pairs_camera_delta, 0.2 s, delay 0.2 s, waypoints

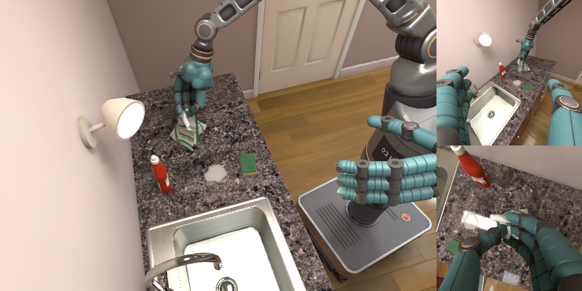R -124 -154 1215, -25 72 65, -55 -66 52, 0, tips 0 -18 232, 37 5 233, 0 10 236, -37 1 233. L 338 8 665, -78 -17 60, 57 -57 59, 202, tips 0 120 232, 37 -117 234, 0 -117 234, -37 -117 234. Camera 1098, -5 -59 -81

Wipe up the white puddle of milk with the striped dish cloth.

R: position x=+17 y=+46 z=+18 rotation rx=+0.2 ry=-0.2 rz=-1.1 thumb thumb_x=+0 thumb_y=+10 thumb_z=-4 index index_x=+0 index_y=+0 index_z=+0 middle middle_x=+0 middle_y=-10 middle_z=-4 ring ring_x=+0 ring_y=+0 ring_z=+0 | L: position x=+0 y=-1 z=+0 rotation rx=+0.0 ry=+0.0 rz=+0.1
